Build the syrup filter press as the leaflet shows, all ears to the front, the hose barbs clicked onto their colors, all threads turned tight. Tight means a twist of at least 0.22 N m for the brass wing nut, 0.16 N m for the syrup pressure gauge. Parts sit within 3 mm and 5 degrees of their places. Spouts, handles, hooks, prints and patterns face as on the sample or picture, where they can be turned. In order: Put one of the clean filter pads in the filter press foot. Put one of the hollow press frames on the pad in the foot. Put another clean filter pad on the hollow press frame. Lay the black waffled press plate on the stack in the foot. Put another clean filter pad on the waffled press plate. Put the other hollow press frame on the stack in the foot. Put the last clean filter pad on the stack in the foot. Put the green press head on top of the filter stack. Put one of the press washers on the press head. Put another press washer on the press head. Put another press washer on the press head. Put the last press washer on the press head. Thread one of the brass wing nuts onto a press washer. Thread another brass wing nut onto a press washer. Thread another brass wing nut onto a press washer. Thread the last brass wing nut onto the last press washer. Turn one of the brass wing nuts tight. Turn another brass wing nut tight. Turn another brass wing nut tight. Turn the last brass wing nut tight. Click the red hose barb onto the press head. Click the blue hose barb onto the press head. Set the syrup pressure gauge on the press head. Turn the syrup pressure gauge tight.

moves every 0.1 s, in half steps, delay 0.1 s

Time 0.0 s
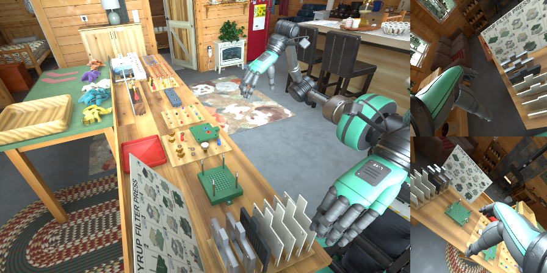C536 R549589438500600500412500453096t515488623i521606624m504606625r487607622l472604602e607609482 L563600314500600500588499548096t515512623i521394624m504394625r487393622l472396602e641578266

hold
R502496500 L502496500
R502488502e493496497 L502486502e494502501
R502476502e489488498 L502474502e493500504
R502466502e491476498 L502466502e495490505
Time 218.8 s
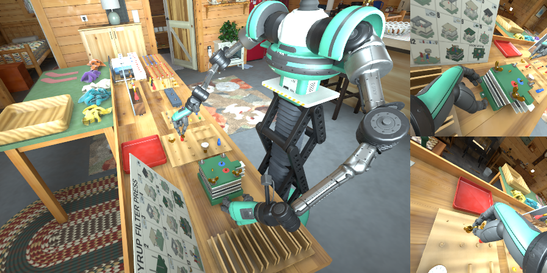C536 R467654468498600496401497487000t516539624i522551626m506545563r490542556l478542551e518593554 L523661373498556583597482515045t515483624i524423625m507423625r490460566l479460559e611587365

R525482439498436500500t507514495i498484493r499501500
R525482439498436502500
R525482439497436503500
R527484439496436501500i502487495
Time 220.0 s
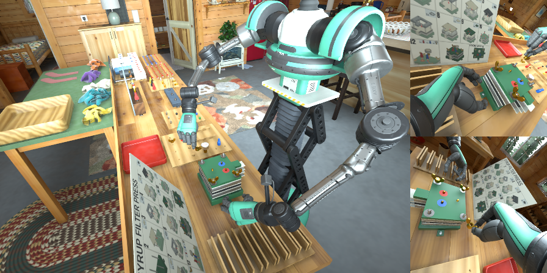C536 R485644427502600493499493400000t519539624i516552626m506545563r489543556l478542551e505583534 L523661373498556583597482515045t515483624i524423625m507423625r490460566l479460559e611587366

R523514448500466500500
R517520466500484500500
R509514484
hold
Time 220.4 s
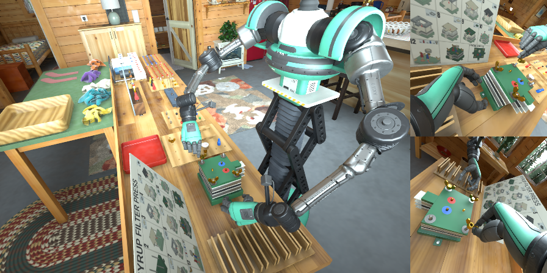C536 R489647419503600493516493401000t518539624i516552626m506545563r489543556l478542551e505585524 L523661373498556583597482515045t515483624i524423625m507423625r490460566l479460559e611587366

hold
Rt500514495
hold
R500500500
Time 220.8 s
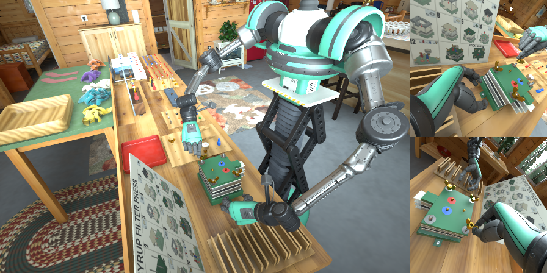C536 R489647419502600493515493401000t518539624i516552626m506545563r489543556l478542551e505585524 L523661373498556583597482515045t515483624i524423625m507423625r490460566l479460559e611587366

hold
hold
hold
R498504502498496498500t499514495i503484494
R497506503495496495500
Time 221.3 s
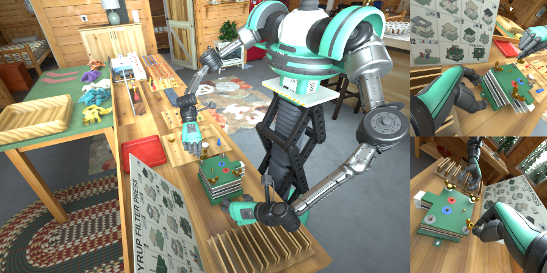C536 R489647419503600493516493402000t518539624i516552626m506545563r489543556l478542551e506585524 L523661373498556583597482515045t515483624i524423625m507423625r490460566l479460559e611587366

R495508505495496495500
R495506505495496495500
R497506503
R500508500498498498500
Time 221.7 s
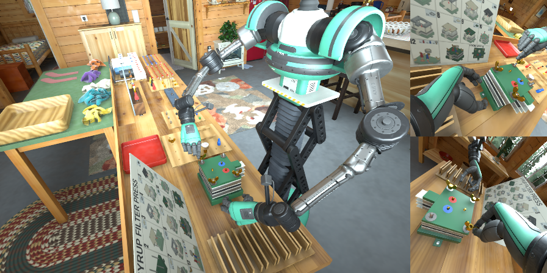C536 R488649420507599490518488402000t516538624i517552626m506545563r489543556l478542551e507587524 L523661373498556583597482515045t515483624i524423625m507423625r490460566l479460559e611587366

R502508500
R500508500
R500512500
R502514500
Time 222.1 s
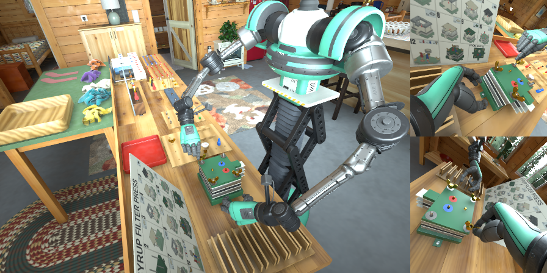C536 R487651420507599489519488403000t516538624i517552626m506545563r489543556l478542551e507588523 L523661373498556583597482515045t515483624i524423625m507423625r490460566l479460559e611587366

R504512501
hold
R504506501502500500500
hold
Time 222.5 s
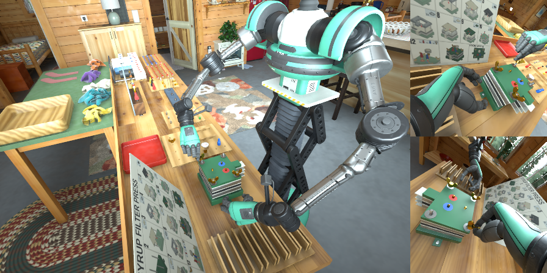C536 R487652419507599489519487403000t515539624i517552626m506545563r489543556l478542551e507588523 L522661373498556583597482515045t515483624i524423625m507423625r490460566l479460559e611587366

hold
hold
hold
R504500501
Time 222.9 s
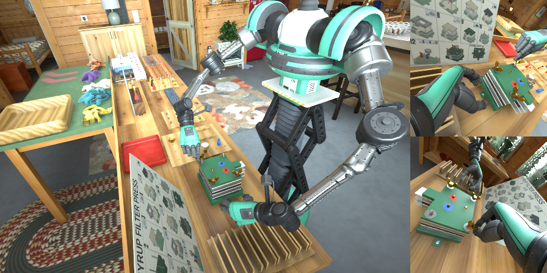C536 R487652419507599489519488403000t515539624i517552626m506545563r489543556l478542551e507588523 L523661373498556583597482515045t515483624i524423625m507423625r490460566l479460559e611587366

R504494501
Rt503515495i502485494
R502498502
hold
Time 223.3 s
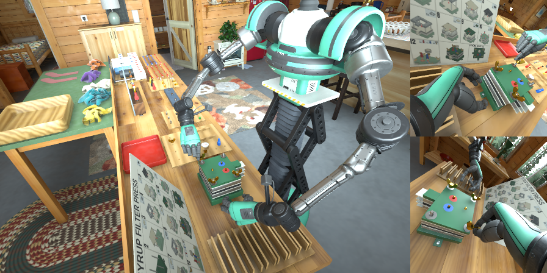C536 R488651420507599489519488403000t515539624i516552626m506545563r489543556l478542551e507588523 L523661373498556583597482515045t515483624i524423625m507423625r490460566l479460559e611587366

hold
hold
hold
hold
R502498500500500508500
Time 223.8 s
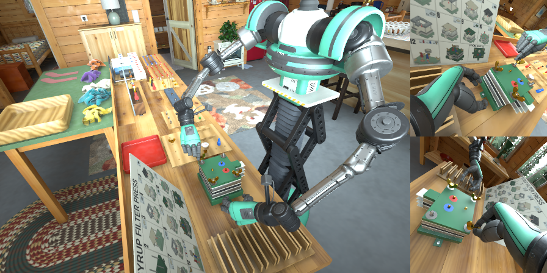C536 R488651420507599489519488403000t515539624i516552626m506545563r489543556l478542551e507588523 L523661373498556583597482515045t515483624i524423625m507423625r490460566l479460559e611587366

R504496499497500515500
R506494499496500517500e494490518
R506494499496500519500
R506494499496500519500
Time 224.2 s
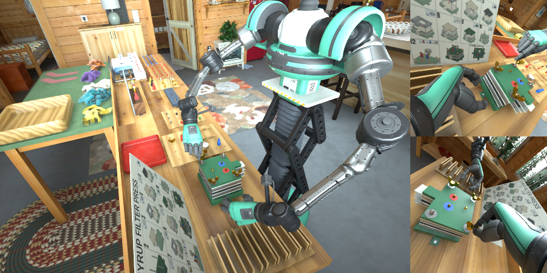C536 R488650419494599487521488403000t515539624i516552626m506545563r489543556l478542551e506586527 L523661373498556583597482515045t515483624i524423625m507423625r490460566l479460559e611587366

R506496499498500519500
R506496499498500517500
R504496499497500515500
R502498502
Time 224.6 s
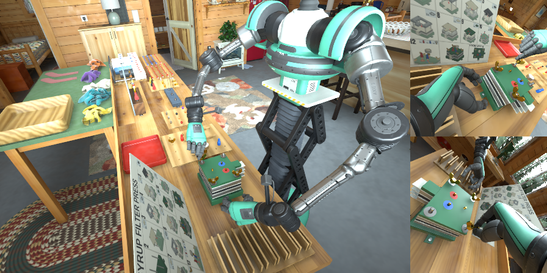C536 R489649419482597485522489403000t515539624i516552626m506545563r489543556l478542551e506586529 L523661373498556583597482515045t515483624i524423625m507423625r490460566l479460559e611587366

R502500500501500504500
R500500500500500502500
hold
hold
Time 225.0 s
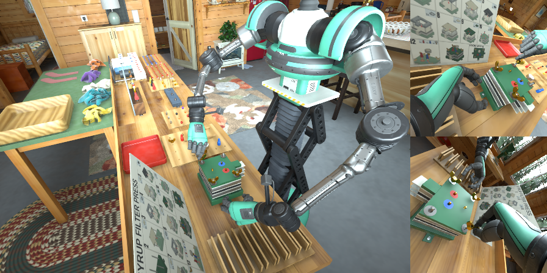C536 R489649419480597485522489403000t515539624i516552626m506545563r489543556l478542551e506586529 L523661373498556583597482515045t515483624i524423625m507423625r490460566l479460559e611587366

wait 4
R500502500500500498500
R500504500499502496500
R500508500499502496500
R500510500
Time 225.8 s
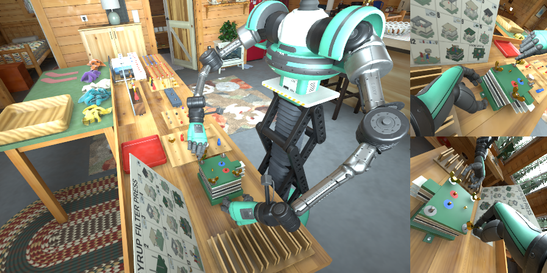C536 R489650419482597485521489403000t515539624i516552626m506545563r489543556l478542551e506586529 L523661373498556583597482515045t515483624i524423625m507423625r490460566l479460559e611587366

R500512500
R500512500
hold
hold
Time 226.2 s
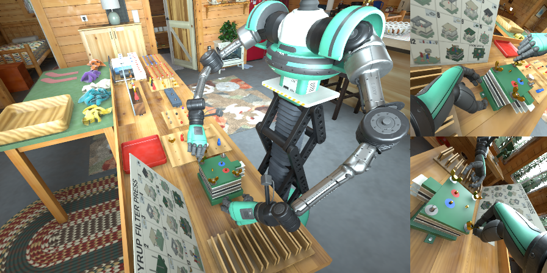C536 R489652419482597485521489403000t515539624i517552626m506545563r489543556l478542551e507587529 L523661373498556583597482515045t515483624i524423625m507423625r490460566l479460559e611587366

hold
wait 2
Rt504515494
hold
hold
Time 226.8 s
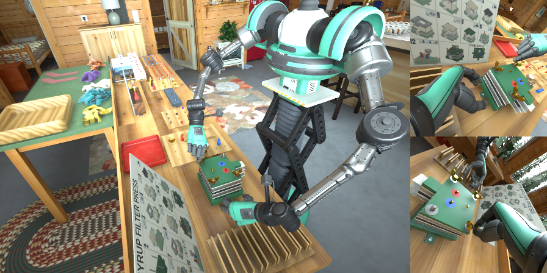C536 R489652419482597485521488403000t516539624i517552626m506545563r489543556l478542551e507587529 L523661373498556583597482515045t515483624i524423625m507423625r490460566l479460559e611587366

Rt501508498i501492498
Rt499500500i500499500
Rt500499500i500501500
Rt500499500i500501500
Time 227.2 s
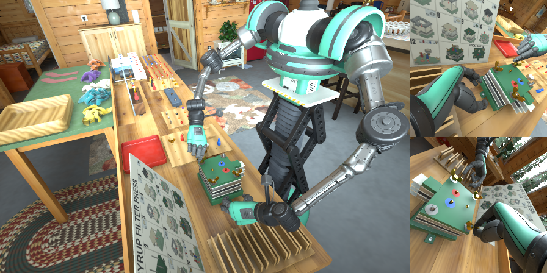C536 R489652419482597485521488403000t515537625i516553626m506545563r489543556l478542551e507587529 L523661373498556583597482515045t515483624i524423625m507423625r490460566l479460559e611587366

Rt501498500i500502500
Rt501498500i500503500
Rt500492500i499510499m500499504r500498503l501499503
Rt500493500r501497504l500499503
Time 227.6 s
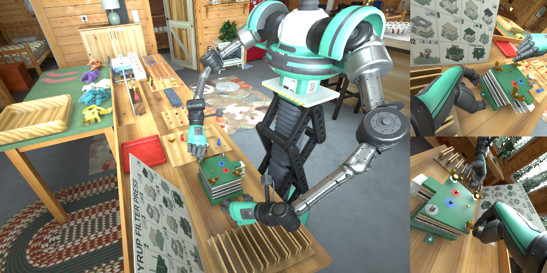C536 R489652419482597485521488403002t515534625i516557626m507545564r489543557l478541551e507587529 L523661373498556583597482515045t515483624i524423625m507423625r490460566l479460559e611587366

Rt500496500m500499508r500498507l501498506
Ri499502500m500500505r500499505l500499503
Rm500501504r500499503l500500503
Rm500500502r500500502l500500502
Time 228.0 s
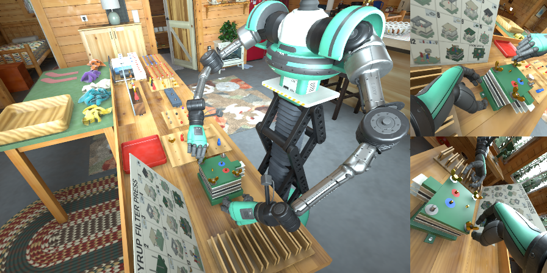C536 R489652419482597485521488403009t515530625i515564625m507544571r490540563l478540557e507587529 L523661373498556583597482515045t515483624i524423625m507423625r490460566l479460559e611587366

R499490504m500500502r500500502
R496472509m500500502
R481470533502498500500r500500502l501500501
R459486566504498501500m500500502
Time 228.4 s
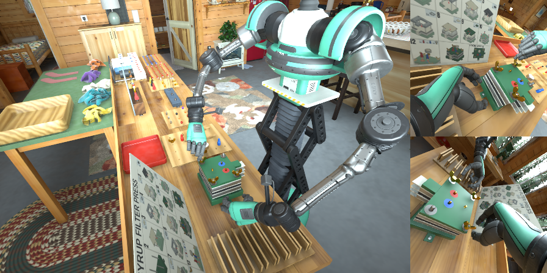C536 R487648422482597485522489403009t515530625i515564625m507544573r490540565l478540558e506585532 L523661373498556583597482515045t515483624i524423625m507423625r490460566l479460559e611587366

R444506590504498501500
R440520601504498499500l500499501
R439528604504498499500e506488556
R436530602504498501500e506488548
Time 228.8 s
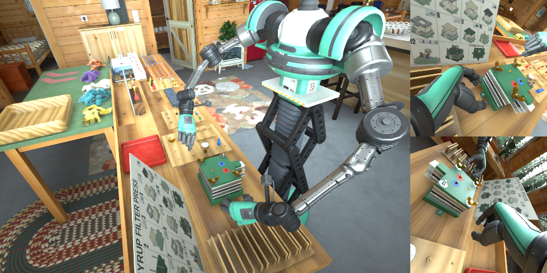C536 R474651443482598488523492403009t515530625i515564625m507544574r490540566l479539560e507582545 L523661374498556583597482515045t515483624i524423625m507423625r490460566l479460559e611587366

R438530600504498501500
R438530600504498501500
R436530600504498501500
R436530600504496501500
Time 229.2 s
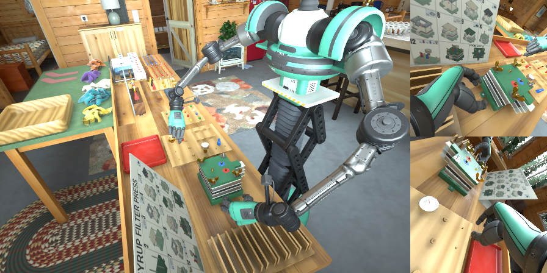C536 R460658465481598491525495403009t515530625i515564625m507544574r490540566l478539560e509582553 L523661373498556583597482515045t515483624i524423625m507423625r490460566l479460559e611587365

R440530599505496503500
R443528593505498503500
R450524579504498501500e497498495
R464516559504498501500
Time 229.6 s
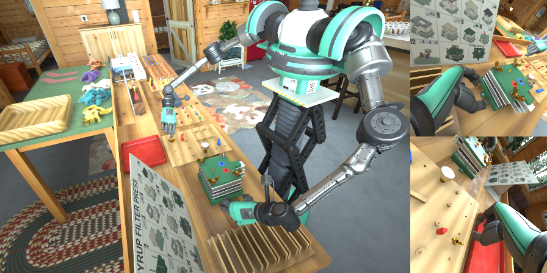C536 R448665485480598493527498404009t515530625i515564625m507544574r490540566l478539560e510583554 L523661374498556583597482515045t515483624i524423625m507423625r490460566l479460559e611587365

R477510536
R491504514
hold
hold
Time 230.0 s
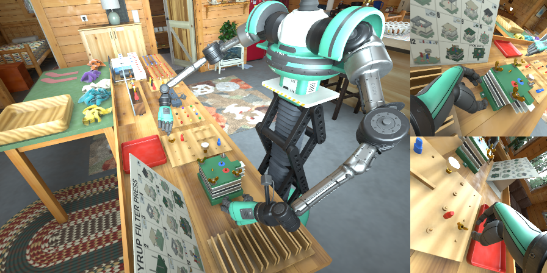C536 R445666490480598494527500404009t515530625i515564625m507544574r490540566l478539560e510583553 L523661373498556583597482515045t515483624i524423625m507423625r490460566l479460559e611587365

hold
hold
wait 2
R498520500500502500500
R498540500
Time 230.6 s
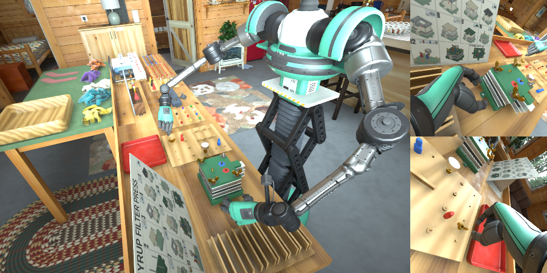C536 R445667490480598494526500404009t515530625i515564625m507544574r490540566l478539560e510584552 L523661373498556583597482515045t515483624i524423625m507423625r490460566l479460559e611587365

R500548498500502500500
R498542498
R500532500
R500520500
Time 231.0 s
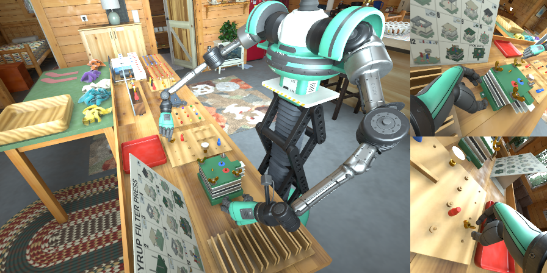C536 R445677490480598495526500403009t515530625i515564625m507544574r490540566l478539560e510588546 L523661373498556583597482515045t515483624i524423625m507423625r490460566l479460559e611587365

R500510500
R500502500
hold
hold
Rt499503500i500498500
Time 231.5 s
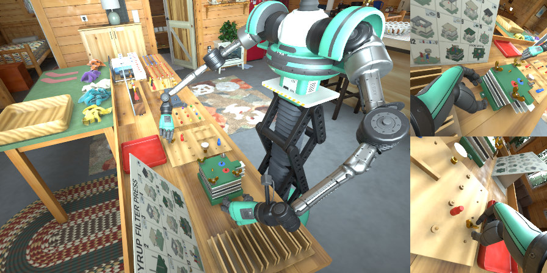C536 R445678490480598495526500403009t515530625i515564625m507544574r490540566l478539560e510589544 L523661373498556583597482515045t515483624i524423625m507423625r490460566l479460559e611587365

Rt500505500i501496500
Rt500505500i501496500
Rt500505500i500495500
Rt500505500i500496500
Rt499505500i500496500
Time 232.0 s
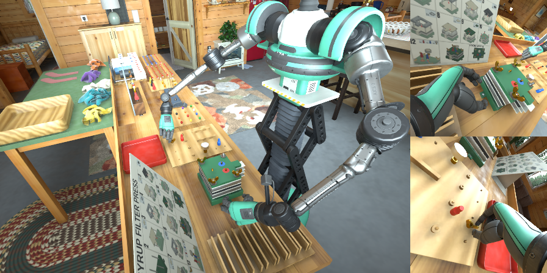C536 R445678490480598495526500403000t515536625i516558625m507544574r490540566l478539560e510589544 L523661373498556583597482515045t515483624i524423625m507423625r490460566l479460559e611587365

Rt500505500i501495500
Rt500505500i501495500
Rt500504499i500497499
Rt501509497i501493497m500500498r500501498l500501498
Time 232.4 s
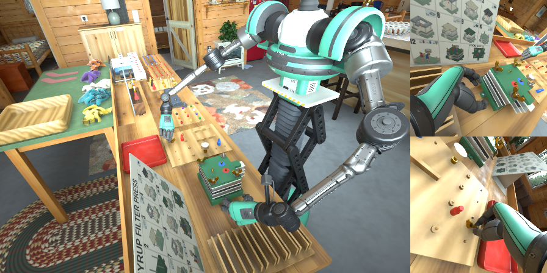C536 R445678490480598495526500403000t515539625i516555626m507544574r490540566l478539560e510589544 L523661373498556583597482515045t515483624i524423625m507423625r490460566l479460559e611587365

Rt501514494i502487494m500500497r500500497l501500497
Rt502514494i503486494m500500497r500500497l501501497
Rt502514494i503485494m500500497r500500497l501501497
Rm500500497r500500497
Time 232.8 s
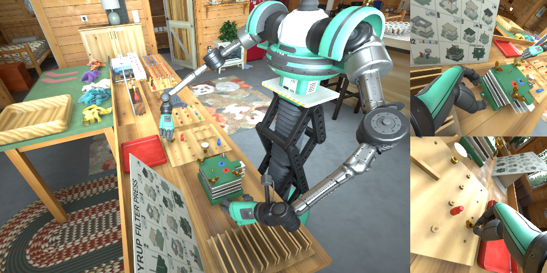C536 R445678490480598495526500403000t515541624i517555625m507544571r490540563l479540557e510589544 L523661373498556583597482515045t515483624i524423625m507423625r490460566l479460559e611587365

Rt502514495m500500497r500500497l500500498
Rm500500497r500500497l500500498
hold
R500496500m500500497r500501497l500501498
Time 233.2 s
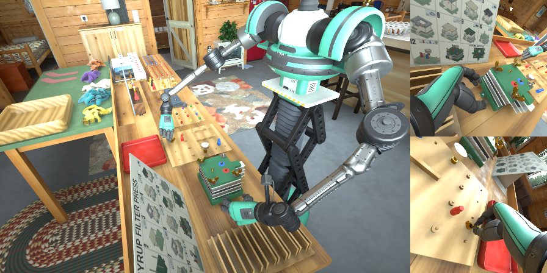C536 R445678490480598495526500403000t515541624i518555625m507544568r490540560l479540554e510589544 L523661373498556583597482515045t515483624i524423625m507423625r490460566l479460559e611587365

R500476500
R502452500m500500497r500501498l500501498
R511434494
R524428480500502498500
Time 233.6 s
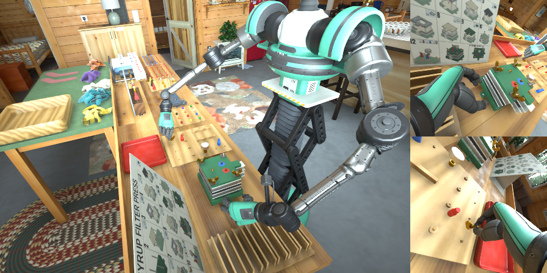C536 R445671489480598495526500403000t515541624i518555625m507544564r490541557l478541552e510585552 L523661373498556583597482515045t515483624i524423625m507423625r490460566l479460559e611587365

R548440457t503514495m500501499r500501499e502466545
R570458435498504498500e503472534
R582468425498504498500
R585470422498504498500r499501499
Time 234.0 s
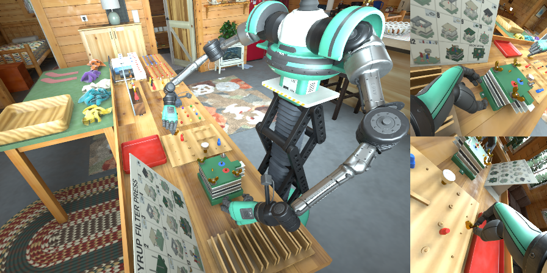C536 R457659479480598494523499403000t515541624i518555625m507545563r490542556l478542551e511579560 L523661374498556583597482515045t515483624i524423625m507423625r490460566l479460559e611587366

R585472422
R584470424498504498500
R582470425497504497500
R583472422497504497500
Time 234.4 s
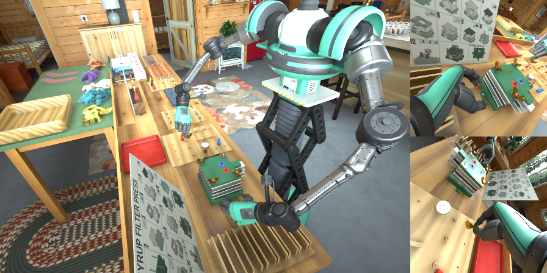C536 R473654464480598494521498402000t515541624i518555625m507545563r490542556l478542551e511578560 L523661373498556583597482515045t515483624i524423625m507423625r490460566l479460559e611587366

R583472422498504498500
R584470424498504498500
R583470422498504498500e491518459
R582474425498504498500e491522451
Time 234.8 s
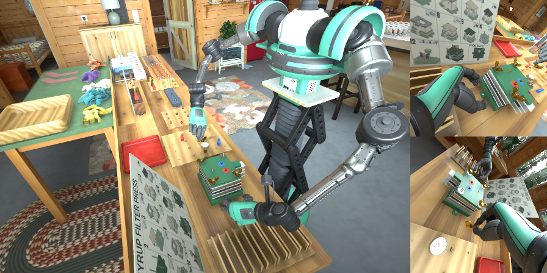C536 R493646445481598492518495402000t515541624i518555625m507545563r490542556l478542551e509582551 L523661373498556583597482515045t515483624i524423625m507423625r490460566l479460559e611587366

R576484428
R568498436498502498500
R549512454
R531522473
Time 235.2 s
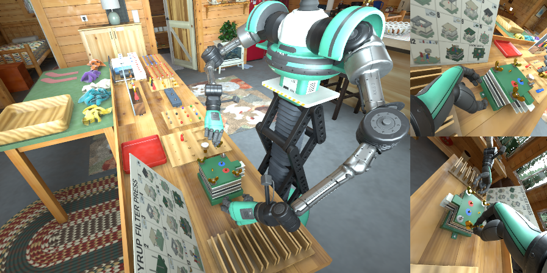C536 R509644430482598491516494402000t515541624i518555625m507545563r490542556l478542551e509589541 L523661373498556583597482515045t515483624i524423625m507423625r490460566l479460559e611587365

R516516488
hold
hold
hold
